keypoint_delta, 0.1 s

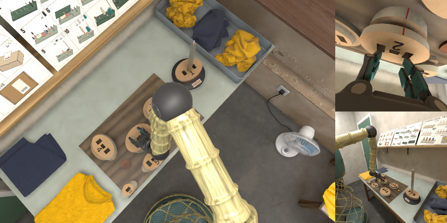R -165 1350 230, -54 73 42, -62 0 -79, 55. Base. Camera 1452, -1 97 26, 100 1 0

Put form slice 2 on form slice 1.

R501514500500499501500499501 B500500500
